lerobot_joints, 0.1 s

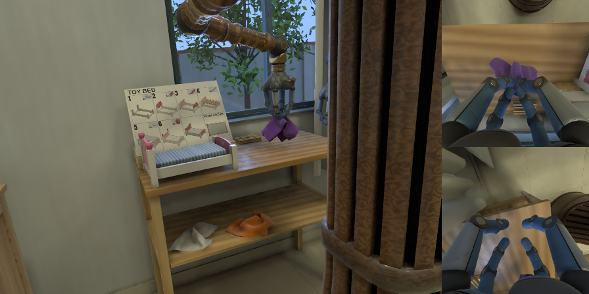R joints 71 78 -102 102 75 -81 -86, 623 -452 853, 0 0 -100, -49 87 0, 46, tips 0 -33 179, 33 0 179, 0 33 179, -33 0 179. L joints 0 89 -103 79 91 -77 32, 654 -183 920, 0 1 -100, -68 73 1, 7, tips 0 14 180, 14 0 180, 1 -13 180, -12 0 180. Torso joints 342. Base. Camera -445 514 1144, 90 -34 -26, -37 -92 -8
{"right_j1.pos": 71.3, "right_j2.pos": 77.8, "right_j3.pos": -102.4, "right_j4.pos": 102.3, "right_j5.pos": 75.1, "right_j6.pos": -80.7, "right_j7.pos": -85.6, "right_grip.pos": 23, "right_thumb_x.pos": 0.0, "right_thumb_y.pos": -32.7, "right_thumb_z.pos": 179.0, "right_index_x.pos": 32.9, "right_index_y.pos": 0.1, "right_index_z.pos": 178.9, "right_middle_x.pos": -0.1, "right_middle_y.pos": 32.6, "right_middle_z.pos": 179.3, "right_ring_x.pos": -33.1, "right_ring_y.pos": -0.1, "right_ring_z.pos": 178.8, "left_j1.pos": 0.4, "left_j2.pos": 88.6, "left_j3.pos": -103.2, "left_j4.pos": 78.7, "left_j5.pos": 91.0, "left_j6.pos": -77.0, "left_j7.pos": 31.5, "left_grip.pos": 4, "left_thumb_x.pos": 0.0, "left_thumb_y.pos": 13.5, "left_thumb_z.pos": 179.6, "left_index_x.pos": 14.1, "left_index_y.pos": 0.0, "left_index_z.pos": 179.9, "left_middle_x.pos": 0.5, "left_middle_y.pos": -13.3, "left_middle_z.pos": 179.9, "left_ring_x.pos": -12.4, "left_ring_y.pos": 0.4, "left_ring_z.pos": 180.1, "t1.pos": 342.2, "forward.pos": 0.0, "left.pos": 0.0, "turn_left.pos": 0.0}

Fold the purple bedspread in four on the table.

{"right_j1.pos": 71.2, "right_j2.pos": 77.5, "right_j3.pos": -102.7, "right_j4.pos": 101.9, "right_j5.pos": 74.8, "right_j6.pos": -80.4, "right_j7.pos": -85.7, "right_grip.pos": 23, "right_thumb_x.pos": 0.0, "right_thumb_y.pos": -33.0, "right_thumb_z.pos": 179.1, "right_index_x.pos": 33.1, "right_index_y.pos": 0.0, "right_index_z.pos": 179.1, "right_middle_x.pos": 0.0, "right_middle_y.pos": 33.1, "right_middle_z.pos": 179.4, "right_ring_x.pos": -34.0, "right_ring_y.pos": 0.0, "right_ring_z.pos": 178.7, "left_j1.pos": -1.4, "left_j2.pos": 86.8, "left_j3.pos": -103.9, "left_j4.pos": 76.4, "left_j5.pos": 89.7, "left_j6.pos": -75.6, "left_j7.pos": 31.3, "left_grip.pos": 0, "left_thumb_x.pos": 0.0, "left_thumb_y.pos": -8.7, "left_thumb_z.pos": 165.9, "left_index_x.pos": -18.3, "left_index_y.pos": -0.2, "left_index_z.pos": 158.2, "left_middle_x.pos": 0.5, "left_middle_y.pos": 19.2, "left_middle_z.pos": 157.1, "left_ring_x.pos": 20.1, "left_ring_y.pos": 0.1, "left_ring_z.pos": 157.5, "t1.pos": 348.1, "forward.pos": 0.2, "left.pos": -0.1, "turn_left.pos": 0.0}
